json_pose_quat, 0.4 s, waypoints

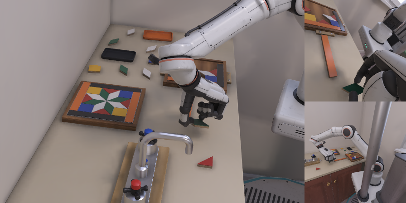R 394 410 39, 1 0 -100, -53 -85 -1, 11, tips 25 42 155, 26 88 157, 9 62 95, -14 58 85, -30 57 77. Base. Camera 167 1438 768, 29 -79 -54, -92 -39 7
{"arm": {"position": [0.394, 0.410, 0.039], "rotation": [0.002, -0.962, 0.274, -0.002], "gripper": 0.011, "thumb": [0.025, 0.042, 0.155], "index": [0.026, 0.088, 0.157], "middle": [0.009, 0.062, 0.095], "ring": [-0.014, 0.058, 0.085], "little": [-0.030, 0.057, 0.077]}, "base": [0.000, 0.000, 0.000]}

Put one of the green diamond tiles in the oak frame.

{"arm": {"position": [0.419, 0.319, 0.058], "rotation": [-0.001, -0.929, 0.370, -0.002], "gripper": 0.000, "thumb": [0.026, 0.052, 0.152], "index": [0.027, 0.079, 0.153], "middle": [0.009, 0.063, 0.090], "ring": [-0.015, 0.059, 0.080], "little": [-0.030, 0.059, 0.072]}}
